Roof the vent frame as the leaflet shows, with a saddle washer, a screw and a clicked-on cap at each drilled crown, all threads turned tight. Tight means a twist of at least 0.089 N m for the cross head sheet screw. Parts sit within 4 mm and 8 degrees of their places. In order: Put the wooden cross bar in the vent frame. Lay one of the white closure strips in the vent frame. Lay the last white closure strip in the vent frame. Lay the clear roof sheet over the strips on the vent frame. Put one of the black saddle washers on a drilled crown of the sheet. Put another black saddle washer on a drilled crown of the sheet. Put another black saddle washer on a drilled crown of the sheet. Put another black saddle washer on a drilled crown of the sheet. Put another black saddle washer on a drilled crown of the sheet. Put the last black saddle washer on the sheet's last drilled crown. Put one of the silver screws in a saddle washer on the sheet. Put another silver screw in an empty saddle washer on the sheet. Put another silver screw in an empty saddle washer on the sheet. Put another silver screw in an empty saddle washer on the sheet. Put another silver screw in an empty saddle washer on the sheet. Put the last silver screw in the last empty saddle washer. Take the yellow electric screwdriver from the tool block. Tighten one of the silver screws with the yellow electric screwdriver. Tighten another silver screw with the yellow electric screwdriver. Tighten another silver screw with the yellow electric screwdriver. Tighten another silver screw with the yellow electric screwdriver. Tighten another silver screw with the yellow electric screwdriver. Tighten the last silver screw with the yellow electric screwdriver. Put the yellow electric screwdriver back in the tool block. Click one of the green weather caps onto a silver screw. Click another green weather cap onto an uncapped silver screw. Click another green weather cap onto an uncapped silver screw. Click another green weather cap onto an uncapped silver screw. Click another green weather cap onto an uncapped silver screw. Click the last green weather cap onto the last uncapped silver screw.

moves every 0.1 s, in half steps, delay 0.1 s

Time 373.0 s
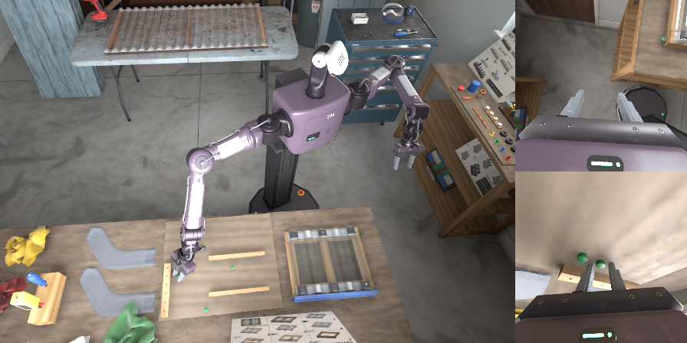C555 R418846350465587465570500429027e450732427 L684802471507593463401501486062e668728569

R501498501500500500473
hold
hold
hold
hold
hold
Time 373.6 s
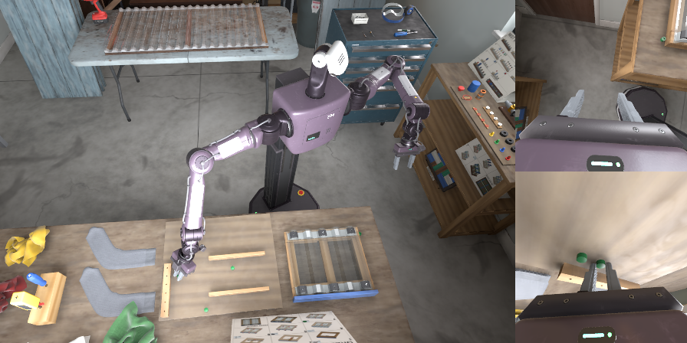C555 R418846349465587465570500429016e450732426 L684802471507593463401501486062e668728569

hold
hold
R500486503
R500470503
R500452503
R504440501
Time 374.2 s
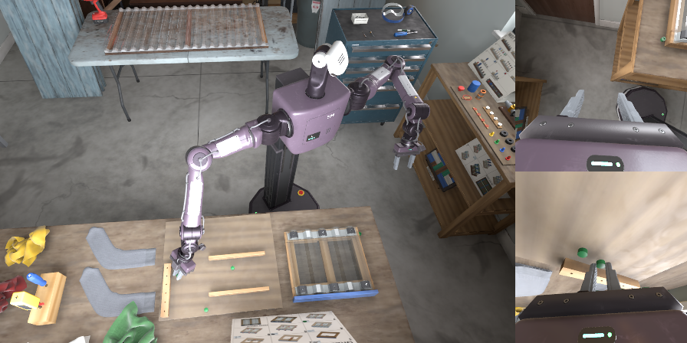C555 R418842349465587465570500429016e448731429 L684802471507593463401501486062e668728569

R518432501500496500500
R537432499500488500500
R568454495500480500500
R593482491500472500500
R606496489500468500500
